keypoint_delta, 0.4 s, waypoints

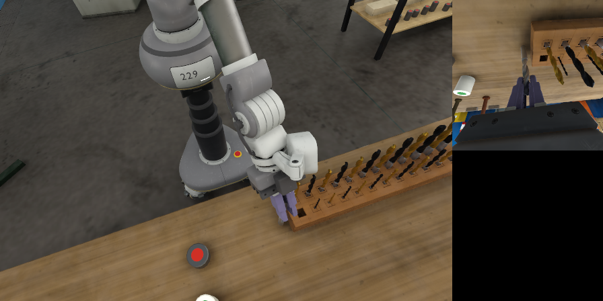R 65 496 178, 22 86 -45, 90 0 43, 13. Camera 603, -10 82 56, 99 12 0

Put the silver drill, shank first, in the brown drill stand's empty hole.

R508443498514500506491500496
